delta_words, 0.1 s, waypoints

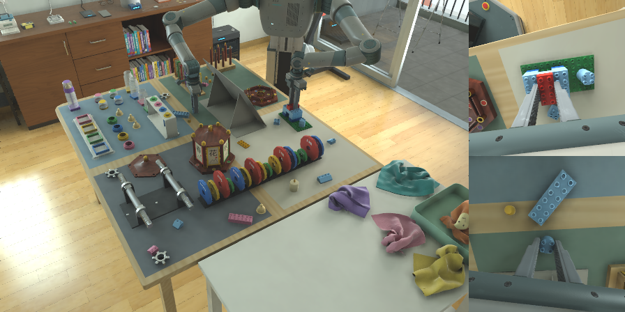R -222 1222 1885, 0 100 0, -35 0 94, 30. L 316 1160 1831, 0 100 0, 46 0 -89, 31. Base. Camera 2024, 0 64 77, 100 0 0

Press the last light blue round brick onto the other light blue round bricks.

R up 25 ccw 1 close 10 L down 3 cw 1 close 30 B500500500
